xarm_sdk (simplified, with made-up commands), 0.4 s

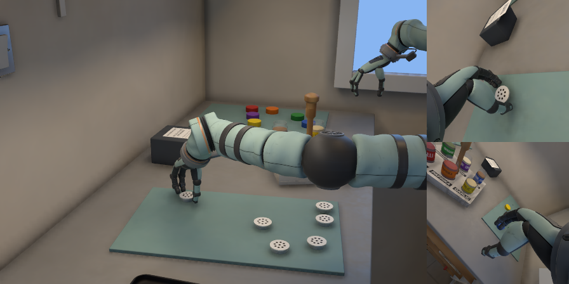R 631 -239 146, 0 0 -100, 80 61 0, 54, tips 13 6 105, 20 72 105, 5 73 105. L 690 436 24, 1 -1 -100, -99 13 -1, 47, tips 13 -11 105, 20 -69 105, 6 -70 105. Base. Camera -95 1113 530, 67 -65 -35, -70 -72 -1
right.set_servo_cartesian([631.4, -238.6, 146.4, 179.8, 0.0, 127.3])
right.set_gripper_position(570)
right.move_thumb(13.0, 5.6, 104.9)
right.move_index(20.3, 72.0, 105.3)
right.move_middle(5.4, 72.7, 105.1)
left.set_servo_cartesian([690.0, 435.7, 23.5, -179.4, -0.4, -97.5])
left.set_gripper_position(491)
left.move_thumb(13.0, -10.7, 104.5)
left.move_index(19.7, -69.2, 105.1)
left.move_middle(5.5, -70.4, 105.3)
base.move(0.0, 0.0, 0.0)

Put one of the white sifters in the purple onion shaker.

right.set_servo_cartesian([631.2, -238.7, 146.6, 179.8, 0.0, 127.3])
right.set_gripper_position(577)
right.move_thumb(13.1, 4.7, 104.9)
right.move_index(20.3, 72.2, 105.3)
right.move_middle(5.3, 72.7, 105.0)
left.set_servo_cartesian([690.0, 435.2, 23.0, -179.3, -0.4, -97.4])
left.set_gripper_position(479)
left.move_thumb(12.9, -12.6, 104.5)
left.move_index(19.7, -66.9, 105.1)
left.move_middle(5.5, -66.8, 105.1)
